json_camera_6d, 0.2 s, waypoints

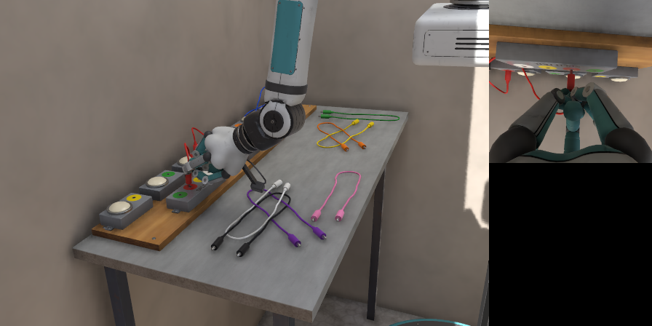R -112 17 1000, -73 40 56, -69 -41 -60, 21, tips 0 22 114, -6 5 129, 2 10 144, 16 -17 84, -10 -1 145. Base. Camera 473, -5 -92 -38
{"arm": {"position": [-0.112, 0.017, 1.000], "rotation": [0.012, 0.821, -0.570, -0.686, -0.408, -0.602], "gripper": 0.021, "thumb": [0.000, 0.022, 0.114], "index": [-0.006, 0.005, 0.129], "middle": [0.002, 0.010, 0.144], "ring": [0.016, -0.017, 0.084], "little": [-0.010, -0.001, 0.145]}, "base": [0.000, 0.000, 0.000]}

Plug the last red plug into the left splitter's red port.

{"arm": {"position": [-0.114, 0.014, 1.000], "rotation": [0.014, 0.820, -0.572, -0.689, -0.406, -0.600], "gripper": 0.018, "thumb": [0.000, 0.024, 0.112], "index": [-0.015, 0.005, 0.118], "middle": [-0.006, -0.001, 0.135], "ring": [0.012, -0.017, 0.093], "little": [0.004, 0.005, 0.136]}, "base": [0.000, 0.000, 0.000]}
